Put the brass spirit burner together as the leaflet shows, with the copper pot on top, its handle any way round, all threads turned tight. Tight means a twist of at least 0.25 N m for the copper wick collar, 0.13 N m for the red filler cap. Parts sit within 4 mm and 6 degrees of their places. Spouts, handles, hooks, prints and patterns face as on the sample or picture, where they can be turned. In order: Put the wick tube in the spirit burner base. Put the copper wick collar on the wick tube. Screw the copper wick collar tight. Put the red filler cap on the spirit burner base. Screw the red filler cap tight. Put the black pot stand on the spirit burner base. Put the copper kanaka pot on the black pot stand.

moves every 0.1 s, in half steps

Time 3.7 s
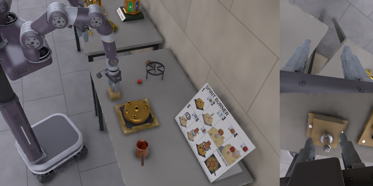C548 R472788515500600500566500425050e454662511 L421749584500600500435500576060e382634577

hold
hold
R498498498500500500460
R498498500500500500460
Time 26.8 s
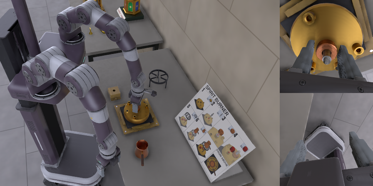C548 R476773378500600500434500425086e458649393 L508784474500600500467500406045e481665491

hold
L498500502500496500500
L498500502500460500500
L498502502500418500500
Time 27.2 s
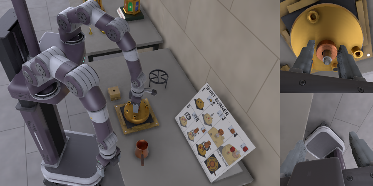C548 R476773378500600500434500425086e458649393 L508785474500600500486500401045e481666491

L498502502500394500500
L496500501500388498500
L498498500500386498500
L498498502500386500500
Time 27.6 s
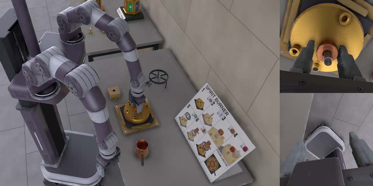C548 R476773378500600500434500425086e458649393 L508785474500600500563500422045e481666491

L498498502500388500500
L498498502500388500500
L498498502500388500500
L498498502500386500500
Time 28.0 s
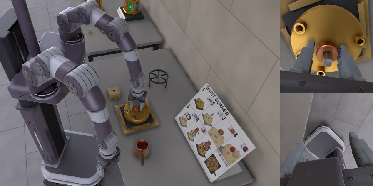C548 R476773378500600500434500425086e458649393 L508785474500600500600500494045e481666491

L498498502500386500500
L498498500500388500500
L498498502500388500500
L498498502500388500500
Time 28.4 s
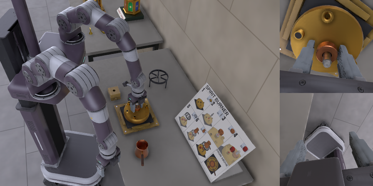C548 R476773378500600500434500425086e458649393 L508785474500600500572500569045e481666491

L500498502500388498500
L500498500500386498500
L498498500500386500500
L498498502498388500500
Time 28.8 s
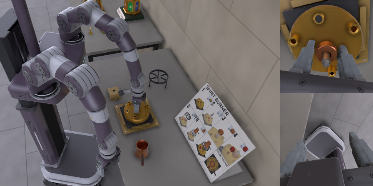C548 R476773378500600500434500425086e458649393 L508785474500600501508499600045e481666491

L498498502498388500500
L498498502500386500500
L498498502500386500500
L498498502500386498500
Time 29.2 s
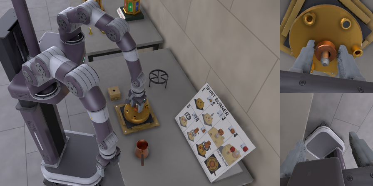C548 R476773378500600500434500425086e458649393 L508785474500600500424500566045e481666491

L498498502500388498500
L498498500500388500500
L498498500500388500500
L498498502500386500500
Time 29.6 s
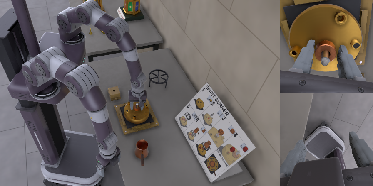C548 R476773378500600500434500425086e458649393 L508785474500600500401500489045e481666491

L498498502500386500500
L498498502500390500500
L498498502500424498500
L498498502500468498500
